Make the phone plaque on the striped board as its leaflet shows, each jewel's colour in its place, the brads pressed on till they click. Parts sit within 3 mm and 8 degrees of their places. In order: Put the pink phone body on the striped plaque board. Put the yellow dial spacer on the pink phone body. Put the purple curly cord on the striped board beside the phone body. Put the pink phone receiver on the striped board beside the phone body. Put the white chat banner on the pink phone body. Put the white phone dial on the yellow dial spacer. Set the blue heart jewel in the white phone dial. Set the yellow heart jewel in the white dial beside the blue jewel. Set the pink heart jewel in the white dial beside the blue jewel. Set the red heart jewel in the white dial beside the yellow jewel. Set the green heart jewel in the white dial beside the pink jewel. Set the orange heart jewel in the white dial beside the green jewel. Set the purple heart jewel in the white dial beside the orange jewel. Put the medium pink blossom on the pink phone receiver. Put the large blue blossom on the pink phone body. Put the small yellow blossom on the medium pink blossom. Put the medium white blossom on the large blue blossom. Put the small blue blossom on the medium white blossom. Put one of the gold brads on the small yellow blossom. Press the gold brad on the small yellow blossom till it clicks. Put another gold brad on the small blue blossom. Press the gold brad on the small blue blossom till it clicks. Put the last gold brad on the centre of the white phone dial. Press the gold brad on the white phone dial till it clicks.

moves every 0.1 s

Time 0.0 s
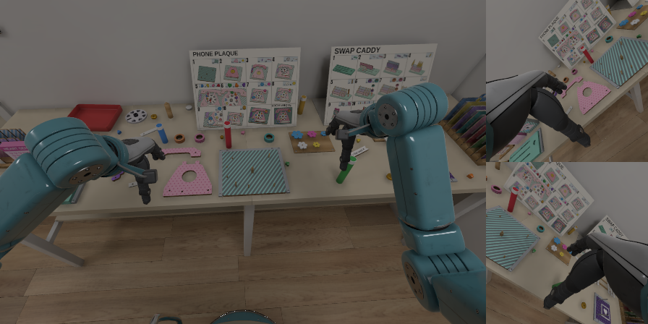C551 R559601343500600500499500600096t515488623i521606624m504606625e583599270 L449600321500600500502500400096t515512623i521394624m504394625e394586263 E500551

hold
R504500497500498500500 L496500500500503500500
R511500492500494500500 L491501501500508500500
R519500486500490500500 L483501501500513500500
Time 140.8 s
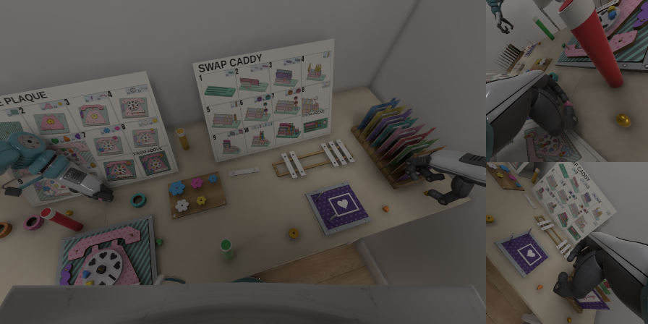C557 R598609304499600500449500586016t517525607i517568608m506544574e628566215 L396652313501600500402501521003t518467606i518442608m507456568e379563266 E500557

L500497500
L500492500m500500497
L504486498500499500500
L512480493500497500500
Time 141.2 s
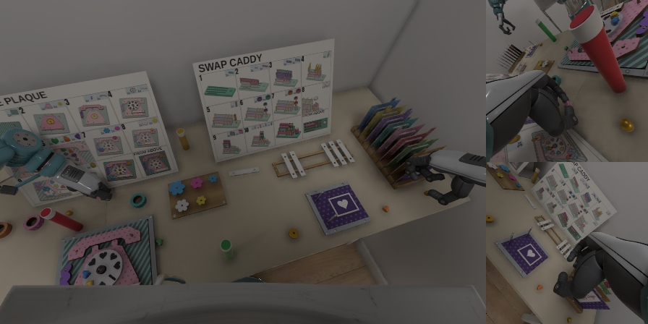C557 R598609304499600500449500586016t517525607i517568608m506544574e628566215 L397647312501600500402501520003t518467606i518442608m507456565e377561264 E500557

L521479484501493500500m500499498e482478478
L529482474500489500500
L532487464500486500500
L529490456500485499500
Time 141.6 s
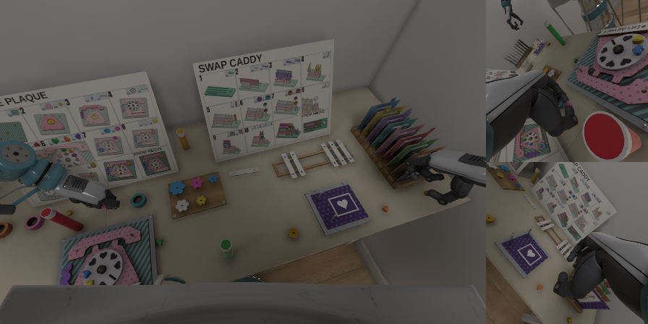C557 R598609304499600500449500586016t517525607i517568608m506544574e628566215 L409641301499600501400499503003t518467606i518442608m507455563e370552252 E500557

L520493450500483499500
L509496446500483499500
L498499447500484499500
L490503453500487499500
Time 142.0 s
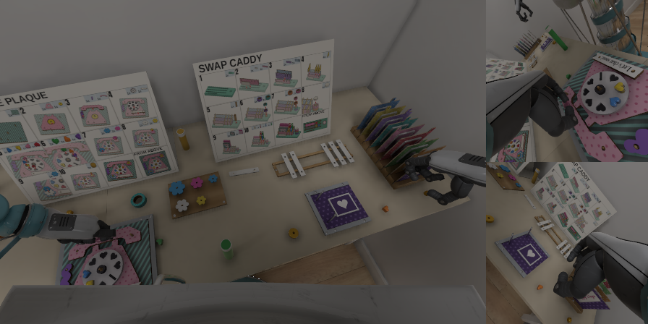C557 R598609304499600500449500586016t517525607i517568608m506544574e628566215 L412639279500600501402500479003t518467606i518442608m507455563e365541235 E500557

L488508463500490499500
L489512475499494499500
L493512486499497500500
hold
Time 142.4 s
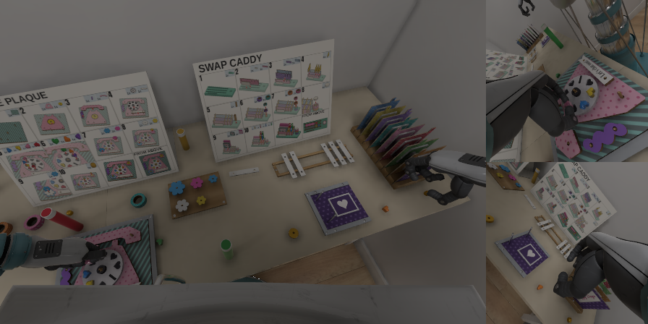C557 R598609304499600500449500586016t517525607i517568608m506544574e628566215 L408644269500600501404500471003t518467606i518442608m507455563e365537230 E500557

L499502499
hold
hold
L500501500
L500502500500502500500
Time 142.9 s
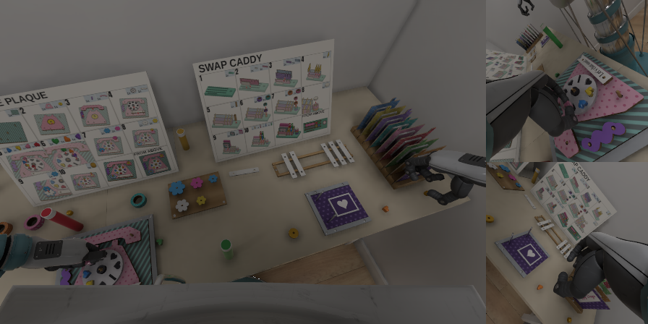C557 R598609304499600500449500586016t517525607i517568608m506544574e628566215 L408644269500600501404500472003t518467606i518442608m507455563e365537230 E500557

L500504500
L500505501501502500500
L500505500
L500504500500500500500
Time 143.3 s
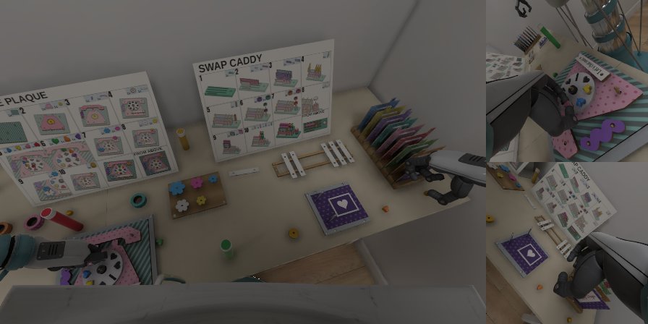C557 R598609304499600500449500586016t517525607i517568608m506544574e628566215 L408646269500600501403501474003t518467606i518442608m507455563e365539231 E500557

L500503500
hold
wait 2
Lt500498499i501504498
Lt499500500i500501500
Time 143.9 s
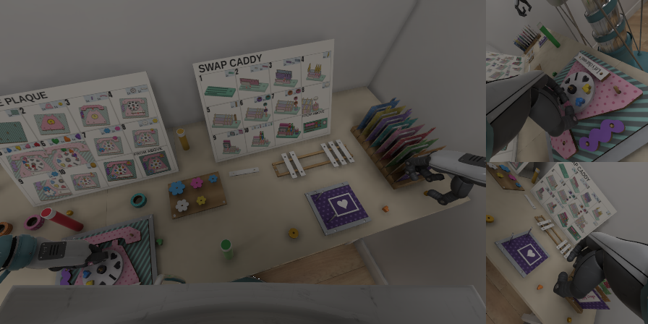C557 R598609304499600500449500586016t517525607i517568608m506544574e628566215 L408647269500600501404500474003t518467606i518442608m507455563e365539231 E500557

Lt500501500i500499500
Lt500502501i500498500
Lt501503501i500497500
Lt500503500
